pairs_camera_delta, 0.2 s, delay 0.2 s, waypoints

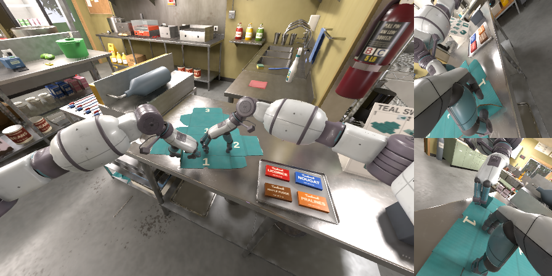R 49 57 727, -1 77 63, -100 -3 2, 82, tips 21 5 153, 30 108 155, 6 107 153. L -95 84 668, -9 54 84, -100 -7 -6, 18, tips 24 -27 133, 27 -76 136, 8 -54 93. Base. Head 0 42. Camera 551, 0 -74 -67

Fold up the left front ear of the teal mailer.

R: position x=+0 y=+6 z=+5 rotation rx=-0.4 ry=-0.1 rz=+0.1 grip=-2 thumb thumb_x=+0 thumb_y=+2 thumb_z=+0 index index_x=+0 index_y=+0 index_z=+0 middle middle_x=+0 middle_y=+1 middle_z=+1 | L: position x=+25 y=+6 z=+10 rotation rx=+6.9 ry=-10.2 rz=+5.8 grip=-4 thumb thumb_x=+0 thumb_y=+0 thumb_z=+0 index index_x=+1 index_y=+8 index_z=+0 middle middle_x=+1 middle_y=+0 middle_z=+0 | base forward=+0 left=+0 turn_left=+0.0 | head pan=+0.6 tilt=-0.1
